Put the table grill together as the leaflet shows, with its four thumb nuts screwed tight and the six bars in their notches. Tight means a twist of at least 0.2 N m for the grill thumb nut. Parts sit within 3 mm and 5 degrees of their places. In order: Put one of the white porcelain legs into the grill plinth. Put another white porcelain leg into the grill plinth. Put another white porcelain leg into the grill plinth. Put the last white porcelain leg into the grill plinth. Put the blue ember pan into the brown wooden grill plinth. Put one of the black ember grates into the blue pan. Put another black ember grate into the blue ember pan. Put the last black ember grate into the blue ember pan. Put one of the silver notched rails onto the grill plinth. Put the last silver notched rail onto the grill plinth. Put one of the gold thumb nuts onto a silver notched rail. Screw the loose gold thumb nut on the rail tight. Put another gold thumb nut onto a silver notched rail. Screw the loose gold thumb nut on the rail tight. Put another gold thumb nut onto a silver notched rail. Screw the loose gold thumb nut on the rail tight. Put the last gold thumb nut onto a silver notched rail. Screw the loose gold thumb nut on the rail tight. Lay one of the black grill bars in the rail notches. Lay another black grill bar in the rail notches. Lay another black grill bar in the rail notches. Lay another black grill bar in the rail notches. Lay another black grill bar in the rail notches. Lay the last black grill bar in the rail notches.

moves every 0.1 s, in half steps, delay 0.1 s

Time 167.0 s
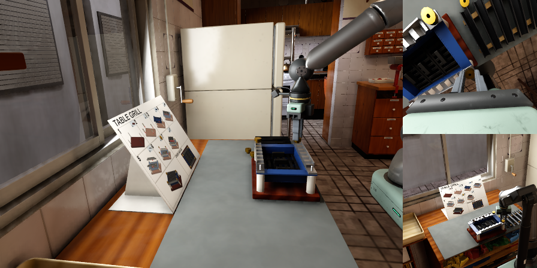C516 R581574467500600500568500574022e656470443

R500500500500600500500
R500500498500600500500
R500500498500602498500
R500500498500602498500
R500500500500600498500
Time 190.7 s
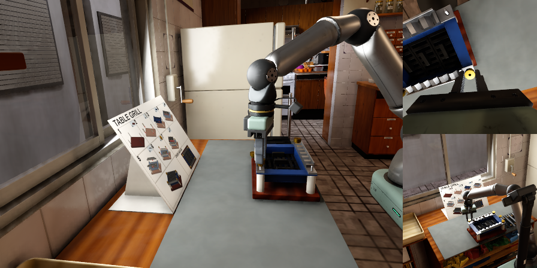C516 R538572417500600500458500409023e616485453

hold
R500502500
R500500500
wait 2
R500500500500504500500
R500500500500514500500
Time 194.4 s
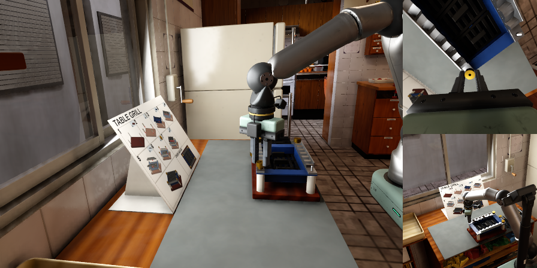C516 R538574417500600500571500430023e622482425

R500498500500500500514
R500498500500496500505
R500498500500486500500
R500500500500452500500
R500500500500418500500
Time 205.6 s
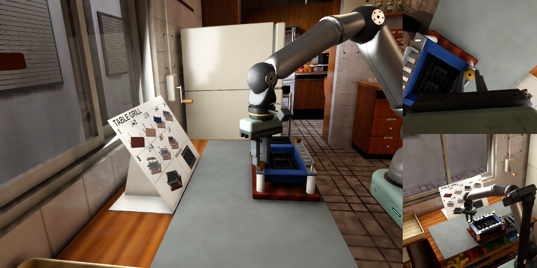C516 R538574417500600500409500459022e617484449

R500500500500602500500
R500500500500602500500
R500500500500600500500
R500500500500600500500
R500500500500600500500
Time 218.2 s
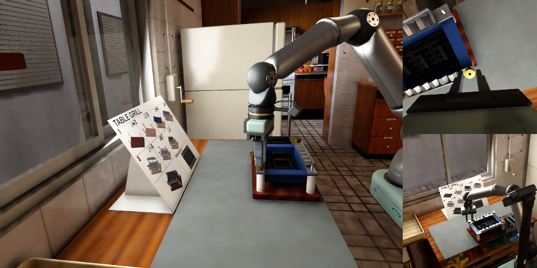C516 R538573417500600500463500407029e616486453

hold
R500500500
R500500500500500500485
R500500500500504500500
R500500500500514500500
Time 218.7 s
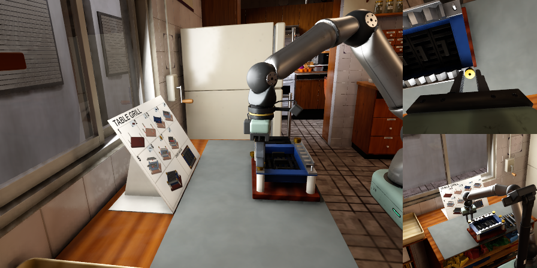C516 R538574417500600500471500404022e615486454

R500500500500552500500
R500500500500590500500
R500500500500604500500
R500500500500606500500
R500500500500606500500
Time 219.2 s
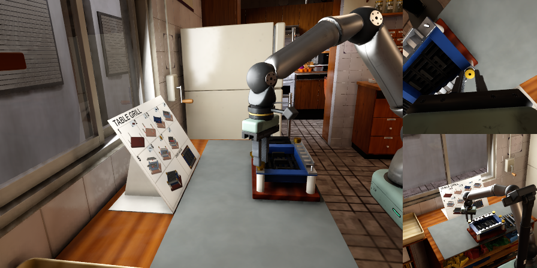C516 R538574417500600500422500437022e617484449

R500500500500608500500
R500500500500608500500
R500500500502608500500
R500500500502608500500
R500500500500606500500
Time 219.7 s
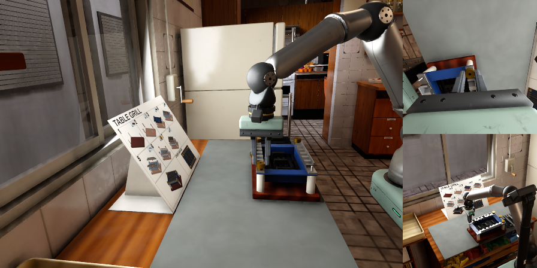C516 R538574417500600500406500535022e619483443

R500500500500606500500
R500500500500608500500
R500500500500608500500
R500500500500608500500
R500500500500608500500
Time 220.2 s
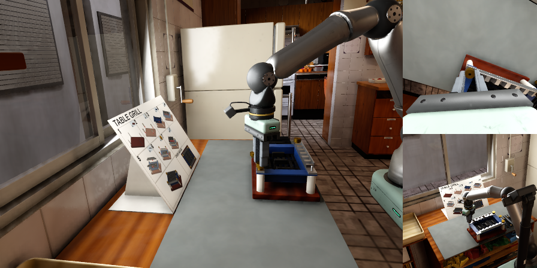C516 R538574417500600500482500598022e620482437

R500500500500608500500
R500500500500606500500
R500500500500606500500
R500500500500608500500
R500500500500608500500
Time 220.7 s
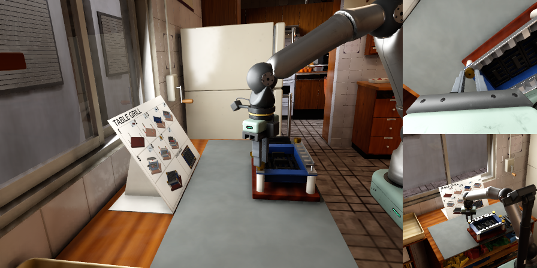C516 R538574417500600500576500566022e621481432

R500500500500608500500e501500488
R500500500500602500500
R500500500500564500500
hold
R500500500500506500500
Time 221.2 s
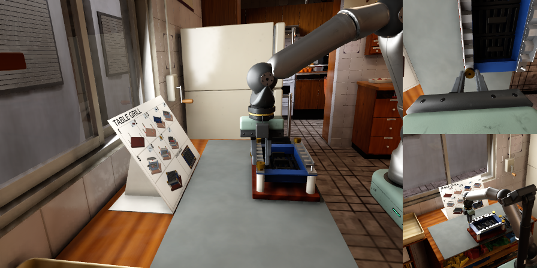C516 R538574417500600500599500484023e621481428

hold
hold
R500500500500502500514
R500500500500502500509
hold
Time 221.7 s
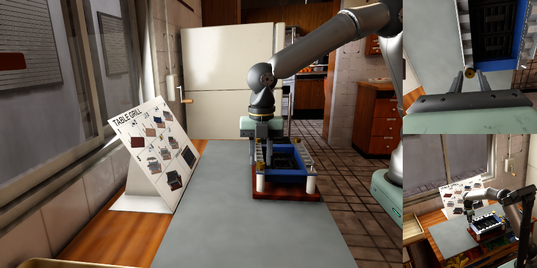C516 R538574417500600500598500482037e621481428

hold
R500496500
R500480502
R499462504500498500500
R500458516498490500500
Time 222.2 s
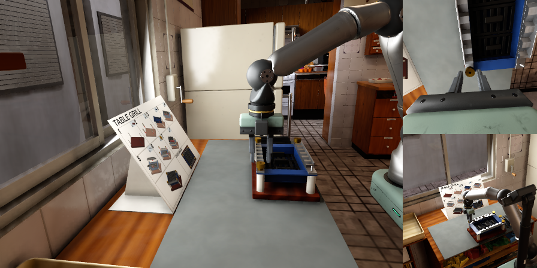C516 R538571417500600500598500481032e622481428

R503466533496480499500
R504482558492464498500
R505496579488450497500
R506502592486444499500
R507502596486440497500
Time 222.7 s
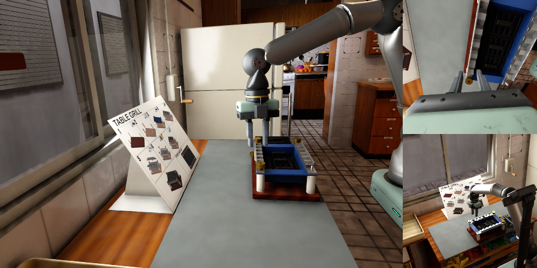C516 R539565432502600493599499514032e624479435

R509500600489438495500
R507502600489438493500
R509500600489440493500
R510502601490438492500
R510502603490438490500
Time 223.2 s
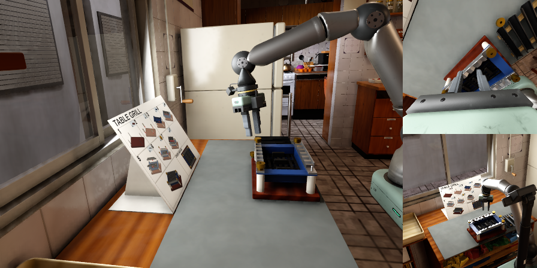C516 R541565460513598486575499566032e619483448

R510502603492438488500
R510502601494440489500
R508506594494444489500
R506532575496456491500
R506560555497468493500
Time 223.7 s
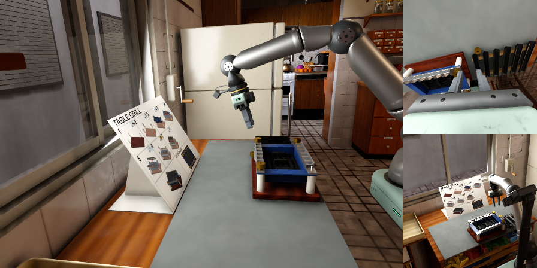C516 R544567487531595491528500596032e610491460

R503582531501482496500
R501594513500492498500
R500578502
R500552500
R500526500
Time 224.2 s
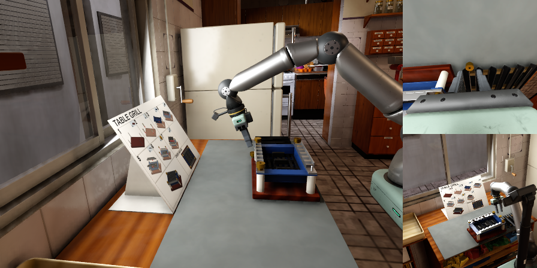C516 R545588493534594494516500599032e603499466

R500506500
hold
hold
hold
R504508499500500500503
R509518498
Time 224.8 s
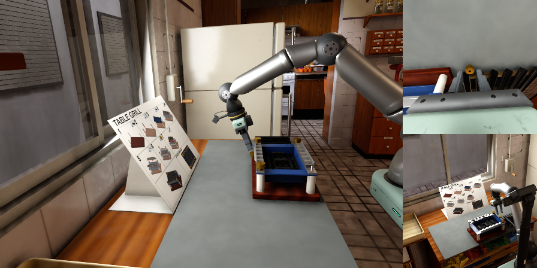C516 R545590493534594494516500599032e602500466

R511524498500500500496
R511526498
R511524498
R506518499
R504510499
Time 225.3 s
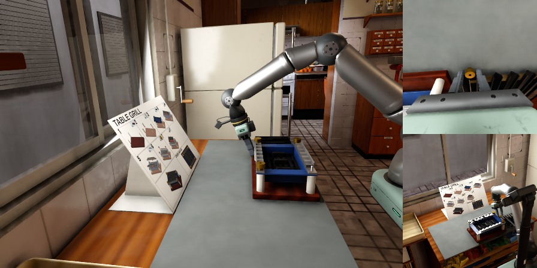C516 R547596492534594494516500599031e602500466

hold
hold
hold
R498500500500500500484
hold
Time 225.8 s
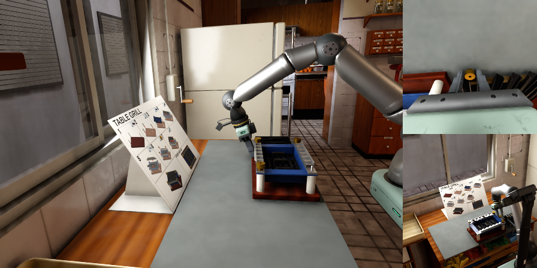C516 R548597492534594494516500599028e602500466

R500500500
hold
R500490500
R500474500
R500452500
R500434500
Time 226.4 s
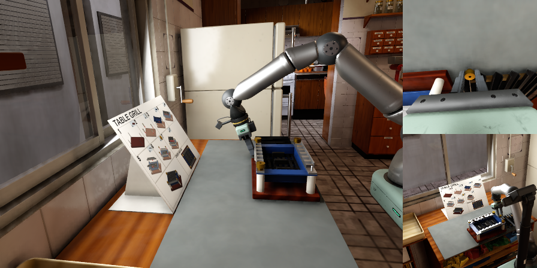C516 R548594492534594494516500599023e603499466

R500430500
R500436500
R502456500
hold
R500498500
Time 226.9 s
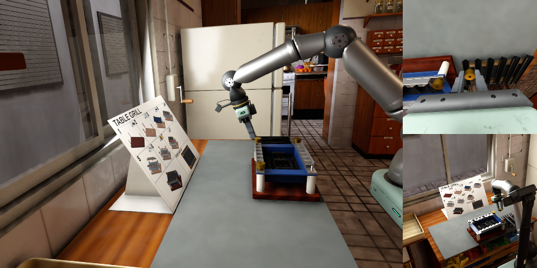C516 R548578492534594494516500599023e608494464

hold
hold
R500480500
R501460496
R505442479
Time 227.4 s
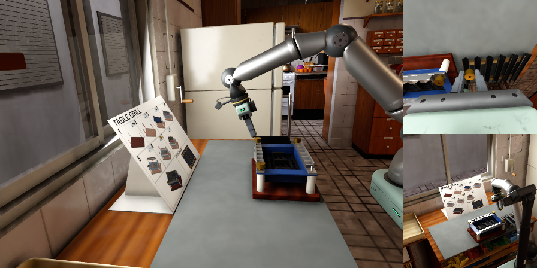C516 R548575492534594494516500599023e608494464

R511434457
R519450431
R523474413
R526488403
R526492401
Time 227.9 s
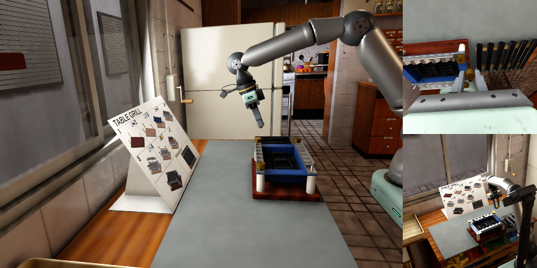C516 R552563475534594495516500599023e616486456

R526494401
R526494403
R526494403
R526496401
R526496403
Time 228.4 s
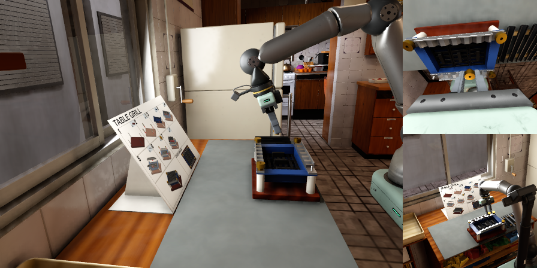C516 R560561448534594495516500599023e625479446

R526494403
R526494401
R526496403
R523502415
R519508431
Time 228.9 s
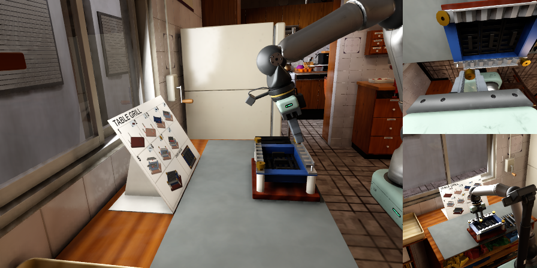C516 R567560421534594495516500599023e631476439

R511520457
R504528482
R501520496
hold
R500500500
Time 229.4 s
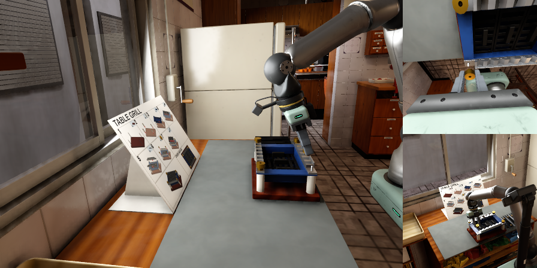C516 R569565413534594494516500599023e631476436

hold
hold
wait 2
R507512495
R514526493
R514530493
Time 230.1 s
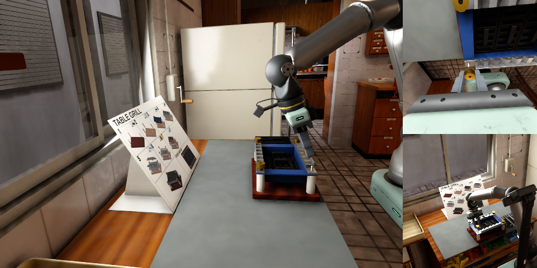C516 R570567412534594494516500599023e631476436

R511526494
R507522497
R502518498
R500516500
R500514500
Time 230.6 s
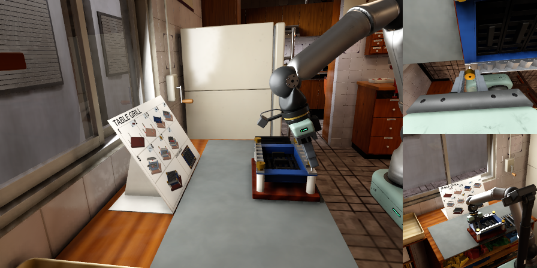C516 R572573411534594494516500599023e630477436

R500508502
hold
R500502500
hold
R500502500500500500514
R500502500500500500509
hold
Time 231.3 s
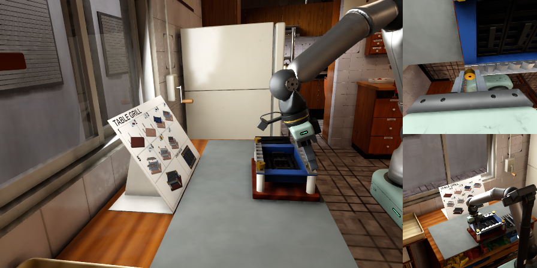C516 R572575411534594494516500599030e629477435

hold
R500498500
R496484501
R489464502
R491448502500498500500
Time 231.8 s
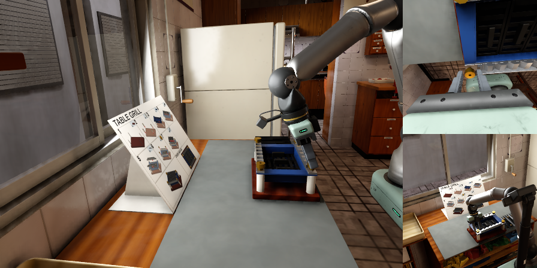C516 R572572411535594495516500599032e629477436

R496446501500494502500
R500466502500482502500
R502490502500468502500
R500502502499452506500
R501504504498438508500
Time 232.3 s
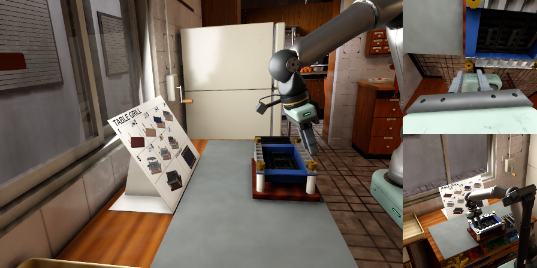C516 R571564412533594500497501600032e632476435

R501504504498424508500
R499504504496416509500
R497504503494414509500
R497504503494414507500
R498506500492412507500
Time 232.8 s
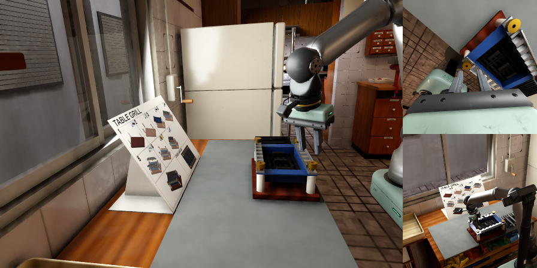C516 R570565413518597516429501570032e637474435

R500504500490414506500
R500504500491414504500
R498506498489412502500
R501504496490412500500
R501504496490414498500
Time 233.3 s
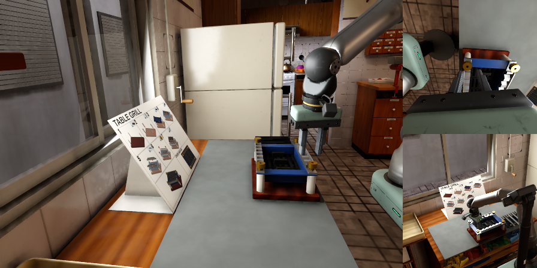C516 R570566413500599514400501493032e646472436

R503504497491414496500
R503506497491414496500
R503504497491414494500
R503504497493416492500
R504504499495428493500
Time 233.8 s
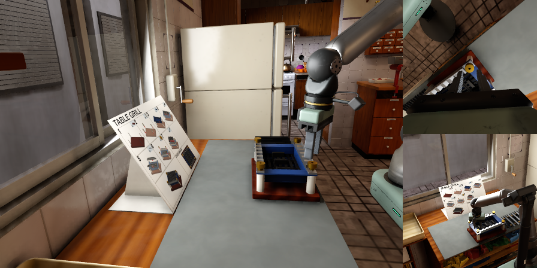C516 R571567412497600504438501422032e650471436

R504502499495442495500
R502502498497458495500
R502502498498476498500
R500500498498488500500
R500500500
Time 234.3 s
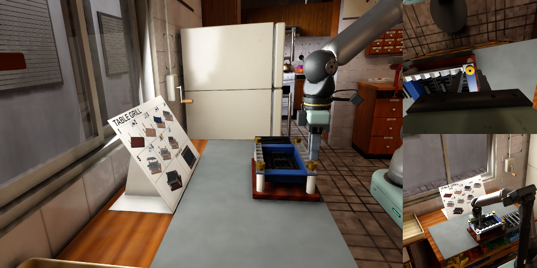C516 R572568411500600500476500403032e649471437

hold
hold
hold
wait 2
R500512500
R500524500
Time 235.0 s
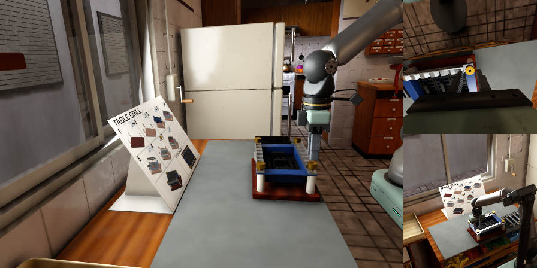C516 R572568411500600500476500403032e649471437

R500526500
R502522498
R500512498
R500504500
hold
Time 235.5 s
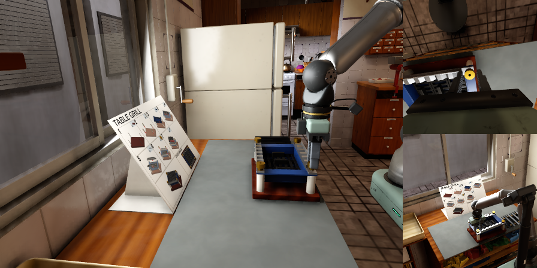C516 R572574411500600500476500403032e647472438

hold
R500500500500504500482
R500500500500516500500
R500500500500552500500
R500500500500588500500
R500500500500604500500
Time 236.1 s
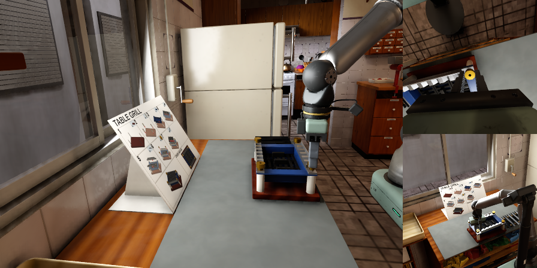C516 R572574411500600500458500409023e647471437

R500500500500606500500
R500500500500606498500
R500500500500608498500
R500500500500608500500
R500500500500606500500
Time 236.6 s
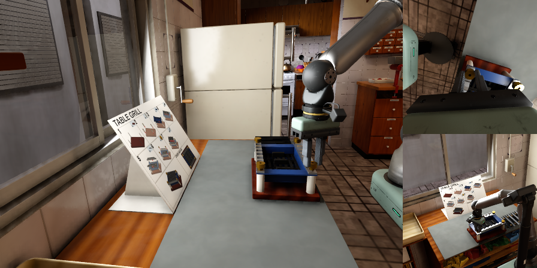C516 R572574411500600500401500488023e647471437

R500500500500606498500
R502500500500608498500
R502500500500608500500
R502500500500606500500
R502500500500608498500
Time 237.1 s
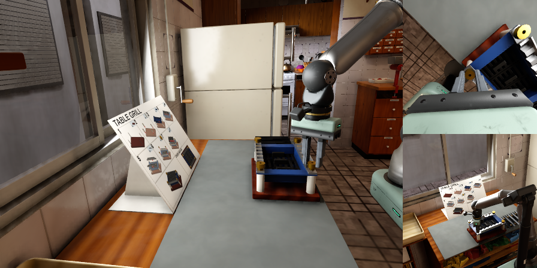C516 R572574411500600500439500579023e647471436

R502500500500608498500
R502500500500608500500
R502500500500606500500
R502500500500606498500
R502500500500608498500
